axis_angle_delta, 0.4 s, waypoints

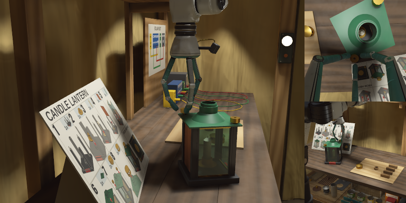R 610 52 187, 0 0 -100, 57 82 0, 30, tips 0 -21 199, 19 11 199, -19 10 199. Camera 513 933 402, 21 -95 -22, -98 -21 0

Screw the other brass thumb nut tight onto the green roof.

position: -0.2 0.0 0.1; rotation: 0.00 -0.01 1.00 57.2; gripper: 3.0; thumb: 0.0 0.1 0.0; index: -0.1 0.0 0.0; middle: -0.1 0.0 0.0
